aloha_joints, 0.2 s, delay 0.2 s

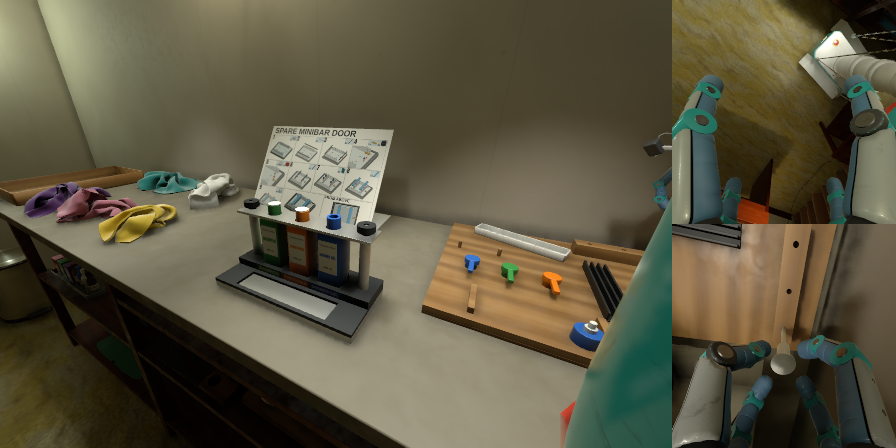R joints 135 137 -148 35 98 -80 36, -5 -856 945, 1 0 -100, -38 -93 0, 36, tips 0 -25 123, 25 0 123, 0 25 123, -25 0 123. L joints 88 78 -44 115 -61 113 -25, 346 301 1221, 0 0 -100, 0 -100 0, 126, tips 0 73 123, 73 0 123, 0 -73 123, -73 0 123. Torso joints 483. Base. Head -46 23. Camera 141 -66 1112, 64 -66 -39, -72 -70 0
[1.528, 1.367, -0.776, 2.005, -1.067, 1.981, -0.435, 1.00, 0.000, 0.073, 0.123, 0.073, 0.000, 0.123, 0.000, -0.073, 0.123, -0.073, 0.000, 0.123, 2.349, 2.390, -2.581, 0.609, 1.705, -1.396, 0.627, 0.29, 0.000, -0.025, 0.123, 0.025, 0.000, 0.123, 0.000, 0.025, 0.123, -0.025, 0.000, 0.123, 0.483, 0.000, 0.000, 0.000, -0.797, 0.404]

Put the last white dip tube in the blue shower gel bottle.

[1.529, 1.367, -0.776, 2.005, -1.067, 1.981, -0.435, 1.00, 0.000, 0.073, 0.123, 0.073, 0.000, 0.123, 0.000, -0.073, 0.123, -0.073, 0.000, 0.123, 2.428, 2.417, -2.580, 0.580, 1.621, -1.399, 0.618, 0.29, 0.000, -0.024, 0.123, 0.025, 0.000, 0.123, 0.000, 0.025, 0.123, -0.024, 0.000, 0.123, 0.483, 0.000, 0.000, 0.000, -0.794, 0.403]
